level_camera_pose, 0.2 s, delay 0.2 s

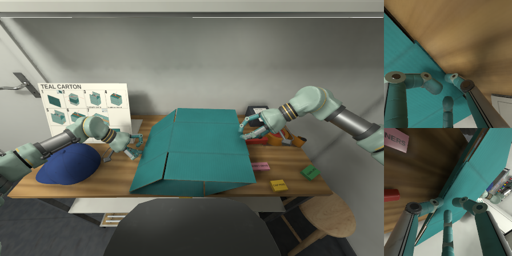R 211 413 377, -70 71 4, -71 -70 4, 21, tips 0 -19 147, 16 9 147, -16 9 147. L -252 562 398, 57 82 10, -82 56 11, 10, tips 0 1 147, 17 -10 109, -17 -10 109. Base. Head 0 45. Camera 1376, 0 71 71, 100 0 0
R553603344430571504429430504021t500500500i500500500m500500500 L437641350557582510418556511010t500500500i500500500m500500500 B500500500 E500500

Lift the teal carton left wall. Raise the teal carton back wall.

R553597345429571502429429503021m500501500 L449641348557581510418556511012t500496498
